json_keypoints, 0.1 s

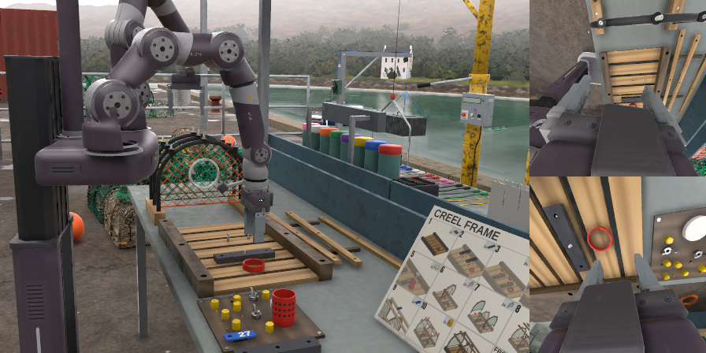R 405 -63 134, -1 2 -100, 23 -97 -3, 58. L 232 406 418, 0 0 -100, 100 -4 0, 94. Base. Camera 215 -1433 591, 15 97 -21, 99 -15 2
{"right": {"points": [406.3, -66.1, 253.7, 396.1, -25.4, 134.7, 413.7, -101.2, 132.7]}, "left": {"points": [231.8, 406.0, 538.1, 288.7, 403.6, 418.2, 174.8, 408.4, 418.1]}, "base": [0.0, 0.0, 0.000]}

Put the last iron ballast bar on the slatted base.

{"right": {"points": [411.9, -129.9, 253.8, 401.7, -90.2, 134.5, 419.4, -166.1, 133.2]}, "left": {"points": [231.8, 405.9, 538.2, 288.8, 403.6, 418.2, 174.9, 408.4, 418.2]}, "base": [-0.1, 0.2, 0.000]}
